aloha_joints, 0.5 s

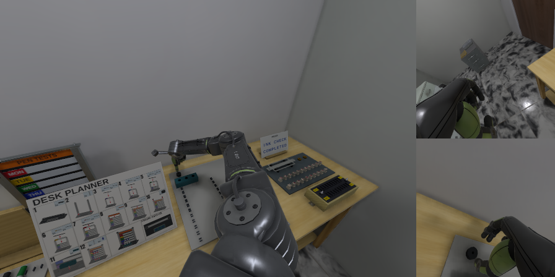R joints 60 71 -82 70 49 -52 77, 490 -619 82, 0 1 -100, 53 -85 0, 42, tips 15 18 124, 24 75 125, 6 75 125, -10 40 66, -21 39 59. L joints 101 71 -85 77 62 -85 52, 521 566 351, -2 -3 -100, -66 -75 4, 19, tips 17 -23 106, 17 -71 108, 6 -44 74, -10 -40 66, -21 -39 60. Torso joints 468. Base. Head -66 31. Camera 59 -83 679, 34 -78 -52, -92 -40 0
[1.768, 1.235, -1.490, 1.337, 1.081, -1.476, 0.915, 0.20, 0.017, -0.023, 0.106, 0.017, -0.071, 0.108, 0.006, -0.044, 0.074, -0.010, -0.040, 0.066, -0.021, -0.039, 0.060, 1.053, 1.237, -1.423, 1.215, 0.856, -0.915, 1.335, 0.44, 0.015, 0.018, 0.124, 0.024, 0.075, 0.125, 0.006, 0.075, 0.125, -0.010, 0.040, 0.066, -0.021, 0.039, 0.059, 0.468, 0.000, 0.000, 0.000, -1.158, 0.547]

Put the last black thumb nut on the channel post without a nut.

[1.768, 1.235, -1.490, 1.337, 1.081, -1.476, 0.915, 0.20, 0.017, -0.023, 0.106, 0.017, -0.071, 0.108, 0.006, -0.044, 0.073, -0.010, -0.041, 0.065, -0.021, -0.039, 0.060, 1.010, 1.196, -1.429, 1.155, 0.840, -0.874, 1.359, 0.44, 0.015, 0.018, 0.124, 0.024, 0.075, 0.125, 0.006, 0.075, 0.125, -0.010, 0.040, 0.067, -0.021, 0.040, 0.059, 0.468, 0.000, 0.000, 0.000, -1.155, 0.547]
